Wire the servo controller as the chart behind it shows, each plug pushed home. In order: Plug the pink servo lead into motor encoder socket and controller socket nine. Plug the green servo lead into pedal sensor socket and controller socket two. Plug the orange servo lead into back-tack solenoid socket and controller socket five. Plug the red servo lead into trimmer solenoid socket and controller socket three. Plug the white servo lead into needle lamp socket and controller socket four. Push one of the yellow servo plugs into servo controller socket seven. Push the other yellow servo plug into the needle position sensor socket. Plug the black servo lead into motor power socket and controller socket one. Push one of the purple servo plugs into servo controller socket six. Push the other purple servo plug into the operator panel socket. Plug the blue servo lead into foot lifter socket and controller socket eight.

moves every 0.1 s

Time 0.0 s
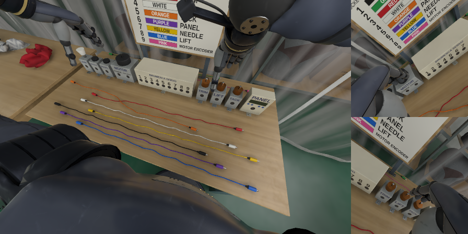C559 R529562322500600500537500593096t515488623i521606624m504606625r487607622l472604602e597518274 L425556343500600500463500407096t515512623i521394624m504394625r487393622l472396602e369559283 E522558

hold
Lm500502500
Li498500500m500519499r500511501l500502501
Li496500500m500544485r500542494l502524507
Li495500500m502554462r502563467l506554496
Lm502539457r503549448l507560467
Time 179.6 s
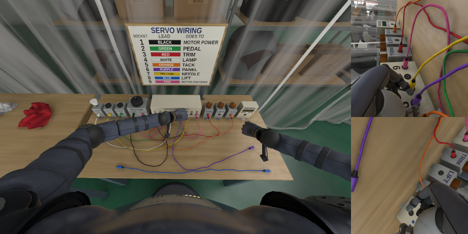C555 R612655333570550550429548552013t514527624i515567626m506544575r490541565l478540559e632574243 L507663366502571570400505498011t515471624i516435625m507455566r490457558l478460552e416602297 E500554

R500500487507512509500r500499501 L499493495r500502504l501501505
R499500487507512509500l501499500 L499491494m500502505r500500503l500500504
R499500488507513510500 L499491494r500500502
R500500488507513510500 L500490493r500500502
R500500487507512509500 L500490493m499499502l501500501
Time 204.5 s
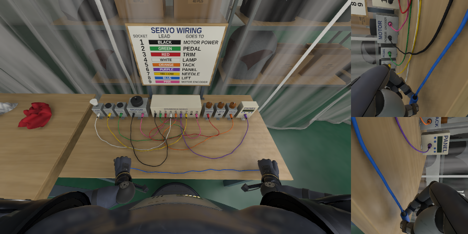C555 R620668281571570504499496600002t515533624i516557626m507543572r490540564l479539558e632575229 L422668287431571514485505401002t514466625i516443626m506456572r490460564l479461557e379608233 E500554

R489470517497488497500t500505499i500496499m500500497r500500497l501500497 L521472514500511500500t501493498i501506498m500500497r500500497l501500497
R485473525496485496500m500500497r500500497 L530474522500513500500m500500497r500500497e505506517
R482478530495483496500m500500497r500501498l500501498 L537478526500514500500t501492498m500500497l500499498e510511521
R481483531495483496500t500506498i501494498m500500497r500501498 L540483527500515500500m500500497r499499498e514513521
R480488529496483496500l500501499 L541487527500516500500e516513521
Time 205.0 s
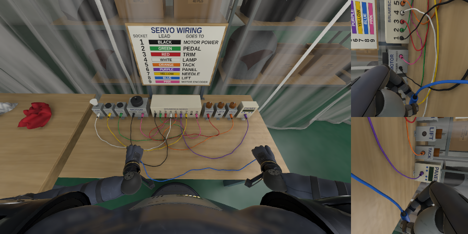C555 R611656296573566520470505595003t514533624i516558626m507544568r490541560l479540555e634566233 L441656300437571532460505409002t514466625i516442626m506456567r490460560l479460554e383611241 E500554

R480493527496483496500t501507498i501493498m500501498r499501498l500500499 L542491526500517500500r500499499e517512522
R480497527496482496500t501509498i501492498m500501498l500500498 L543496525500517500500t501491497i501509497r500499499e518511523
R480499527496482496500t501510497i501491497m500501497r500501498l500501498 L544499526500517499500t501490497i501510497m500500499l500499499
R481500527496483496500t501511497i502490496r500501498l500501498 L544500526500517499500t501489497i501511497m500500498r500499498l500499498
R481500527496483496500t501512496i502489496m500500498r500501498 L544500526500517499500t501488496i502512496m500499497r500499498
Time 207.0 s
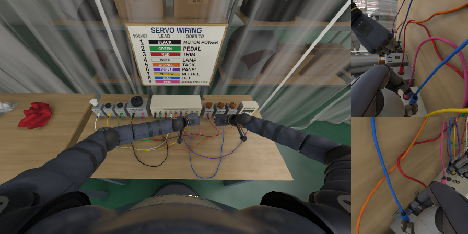C555 R574665358533564570410544502002t514534624i516557626m507545563r490543556l478542551e620587268 L525666359504570571400505501002t514466624i516443626m506455563r490457556l478458551e430607296 E500554

R499501508500499500500t501509497i501491497m500500499 L500500509t501489497i502511497
R500499502t501506498i501494498 Lt501492498i501508498
Rt501505499i501495499m500500501r500499501l501500501 L499500500t501493498i501507498m500501502r500501501l501501501
Rm500499503r500499502l501499502 Lr500501502l501501502
Rr500499502l501499502 Lt501492498m500501503l501501502
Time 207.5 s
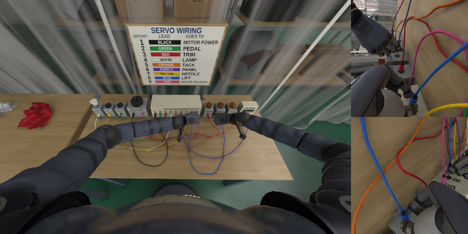C555 R574666360532564570410544501003t514533624i516558626m507544565r490542558l479541552e619587270 L526666361505571571400505502002t514466624i516442626m506456565r490458558l478459553e431605298 E500554

Rt500505498m500500502r500500502
R500500501
R500500502499501500500 L499500501499499500500
R499500503499502500500 L499500502499498500500
R499500503499502500500 L500500503499498500500
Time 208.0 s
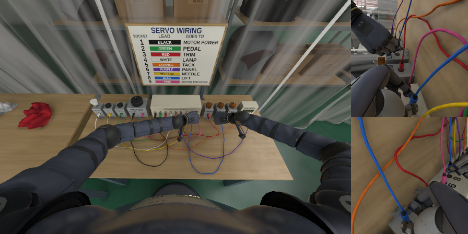C555 R573666361533564569410544502003t514533624i516558626m507544566r490542559l479540553e618587271 L525666362503571570400505500002t513466624i516442626m506456566r490458558l479459553e431605298 E500554

R499500504499502500500 L500500503
R500499505 L499499505500499500500
R500499506 L500500505
R500500506 L500500505
R499500504 L500500504
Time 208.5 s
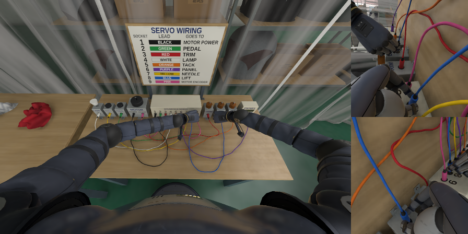C555 R573666364534565568410544503003t514533624i516558626m507544566r490542559l479540553e617588273 L525666365503572570400505498002t514466625i516442626m506456566r490458558l479459553e433604299 E500554

hold
R500500502t500506499i500493498l500500501 Lt500491498i501508498r500500501
Rt501507498i501492497r500500499l500501500 Lt500490497i501509497m500500499r499500500
Rt500509498i501491497m500500499l500501499 Lt500489497i502511497m500499498r500500499l500500499
Rt501510497m500500498r499501498l500501498 Lt500488496i502512496r500499498l500499498
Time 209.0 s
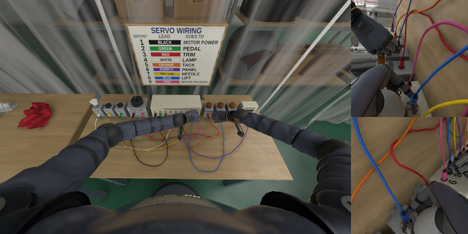C555 R573666364534565568410544503002t514533624i516557626m507544566r490542558l478541553e617588274 L525666365503572570400505498002t514466625i516442626m506456565r490458559l479459553e433604299 E500554

Rt501511497i502490496m500500497r499501498 Lt500487496i502513496m500499498r500499498
Rt501518494i503483493m500500499r500500499 Lt501480493i503520492m500500499
Rt502524490i504476489 L499500502t503473489i505526488
R500500502t502525490m500500499r500500499 Li505526488
Ri504476489 L499500503m500500499r500500499
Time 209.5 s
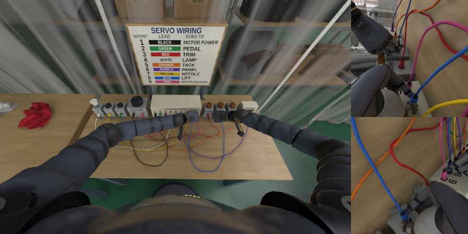C555 R574666365534565568410544504001t514535624i518557625m507544564r490543557l478542551e617588274 L525666365503572570400505498001t513465624i516443626m506455564r490457557l478458551e433604299 E500554

R499500502 L499500504
R499500504 L499500505
R500500507 L498501507
R500500508 L498501509
R500500509500500500500 L497501511
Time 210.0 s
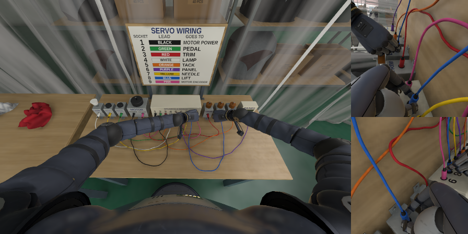C555 R573666366534565568410544503001t514535624i516557625m507544563r490543556l478542551e616588275 L525666367503572570400505499001t514465624i516443626m506455563r490457556l478458551e433603301 E500554

R500500511 L497502512
R500500512 L496502513500499500500
R500500514 L495503515
R501501514 L495503515
hold
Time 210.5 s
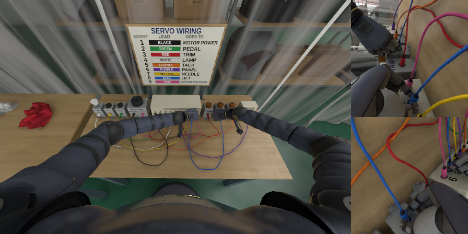C555 R573666368534566567410544503001t515534624i516556625m507544563r490543556l478542551e615588278 L525666369503572569400506499001t515465624i517443626m506455563r490457556l478458551e434602302 E500554

Rt502524490l500500499
L495504512
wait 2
R501500505t501512496i502487495 L498502507t500486495i502514495
R500499500t499500500i500499500 L500500502t500501500i500501500
R499495497t500498500i500501500 L500497498t500501500i500499500
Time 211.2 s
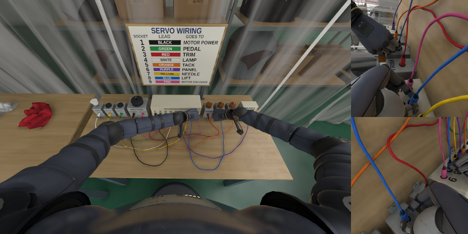C555 R573665367534565568410544503002t516533624i516557625m507544563r490543556l478542551e615588275 L525665367503572569400506498003t515467624i517443626m506455563r490457556l478458551e434603301 E500554

R497489493t500498500i500503500 L499491494t500502500i499497500
R495482486t500497500i499504500 L498481487t500503500i500497500
R493475480t500496500i499507500m500500502r500499502l501499502 L499473480t500507500i499492499m500500502r500501502l500501501e483493503
R493468475m500500504r500499504l501498505 L499468475t500504500i499493499m500499504r500502504l500500503
R495464471m500497506l500499504 L500464472i499496499m500501506r500501503l500501504
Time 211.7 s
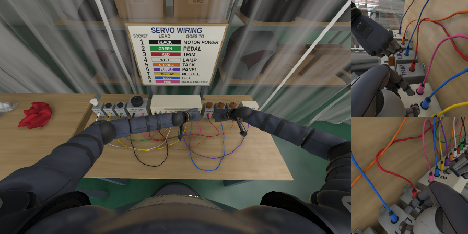C555 R570654358534565568410544503010t515529624i515564625m507544565r490542558l478540553e621583269 L525654359502572570400505498012t515472625i516435626m506455565r490458558l478459553e427601301 E500554

R499462469m499499507r500499506l500499502 L499461470m500501504r500501506
R503461468i500501500l500500502 L499461468m500502505l501503504
R506462469m499501504r500499505 L500463469m500501505r500501505l501502503
R506465472m500500502r500500502 L501465471r500500502l501501503
R506472477m500500502r500500502l500500502 L501472476r500500501
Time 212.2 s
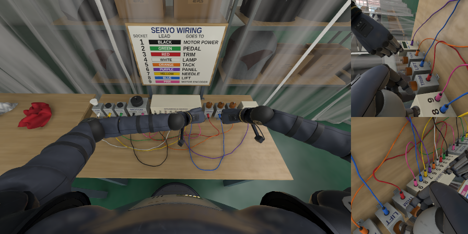C555 R572633342534565568410544504011t515529624i516566625m506543573r490540565l478540556e631570256 L525634342503572570400506498012t515473625i515434625m506457573r490460565l479461558e420597301 E500554

R504479483m500501502 L501479482m500499501r500500501
R502489491 L500489491
R501497497l501500501
L500500500
hold
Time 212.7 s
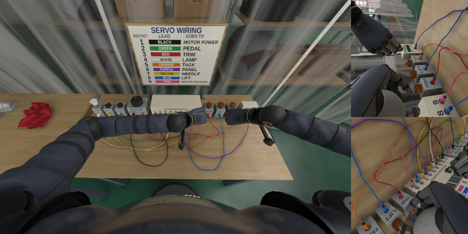C555 R573628337534565568410544503011t515529624i516566625m506544574r490541566l478540558e633566252 L525628337502572570400505498012t515473625i515434625m506456574r490460566l479461559e420596302 E500554

Rl500499501
L500500500
hold
hold
hold
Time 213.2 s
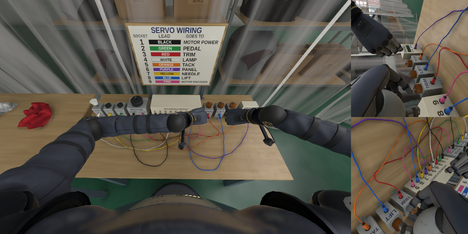C555 R573628337534565568410544503011t515529624i516566625m506544574r490541566l478539559e632566252 L525628337502572570400505498012t515473625i515434625m506456574r490460566l479461559e420596302 E500554

hold
hold
hold
hold
hold
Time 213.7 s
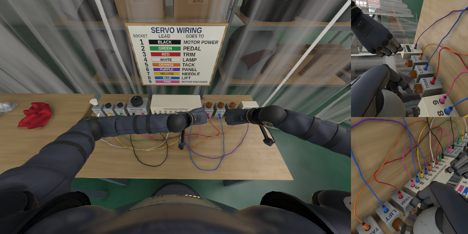C555 R573628337534565568410544503011t515529624i516566625m506544574r490541566l478539559e632566252 L525628337502572570400505498012t515473625i515434625m506456574r490460566l479461559e420596302 E500554

done
